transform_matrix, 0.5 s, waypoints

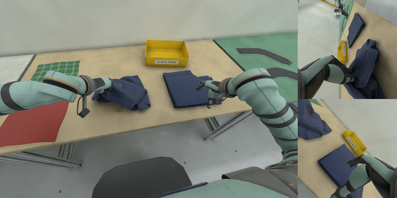R 361 -317 139, 0 0 -100, 100 0 0, 81, tips 13 -10 103, 18 89 104, 3 90 105. L 465 93 158, 46 14 -88, -44 89 -9, 0, tips 13 -33 106, 18 -43 106, 3 -41 106. Base. Head -12 49. Camera 121 -16 533, 57 -13 -81, -20 -98 2
right matrix: 0.000 1.000 -0.002 0.361 1.000 0.000 0.001 -0.317 0.001 -0.002 -1.000 0.139; gripper: 0.081; thumb: 0.013 -0.010 0.103; index: 0.018 0.089 0.104; middle: 0.003 0.090 0.105
left matrix: -0.773 -0.442 0.455 0.465 -0.428 0.893 0.139 0.093 -0.468 -0.087 -0.880 0.158; gripper: 0.000; thumb: 0.013 -0.033 0.106; index: 0.018 -0.043 0.106; middle: 0.003 -0.041 0.106
base: 0.000 0.000 0.000
head: -0.201 0.848

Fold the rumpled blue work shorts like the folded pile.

left matrix: -0.754 -0.471 0.457 0.480 -0.492 0.867 0.081 0.092 -0.434 -0.164 -0.886 0.205; thumb: 0.018 -0.070 0.085; index: 0.015 -0.018 0.092; middle: 0.005 -0.029 0.098
